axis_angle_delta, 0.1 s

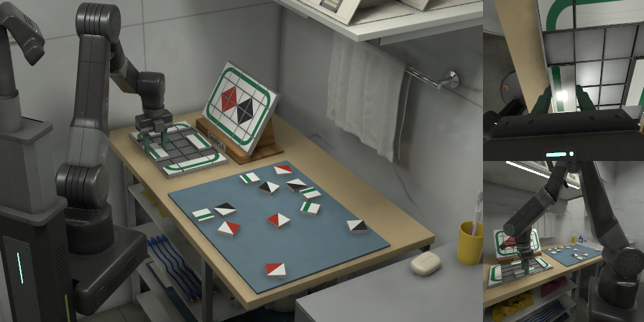R 509 45 27, -1 -1 -100, 81 -59 0, 48. Base. Camera -1330 -1088 1215, 79 36 -50, 42 -91 2

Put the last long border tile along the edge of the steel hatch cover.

position: 0.0 0.0 0.7; rotation: 0.45 -0.86 0.25 0.2; gripper: 3.8
